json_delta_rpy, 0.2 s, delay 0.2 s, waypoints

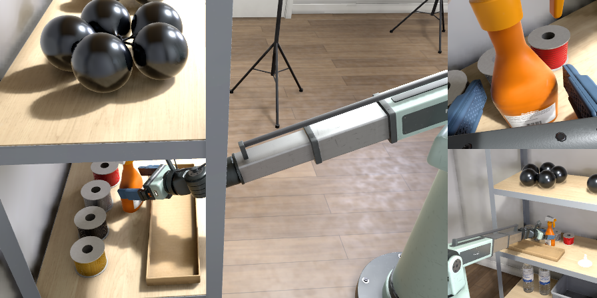R 757 668 90, 89 29 -35, 30 -95 -3, 94. Camera 8 1196 915, 50 -61 -62, -76 -65 2

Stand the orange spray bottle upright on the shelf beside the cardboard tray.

{"arm": {"position": {"x": -48.3, "y": -16.2, "z": 24.5}, "rotation": {"roll": 0.0, "pitch": 0.3, "yaw": 0.0}}}
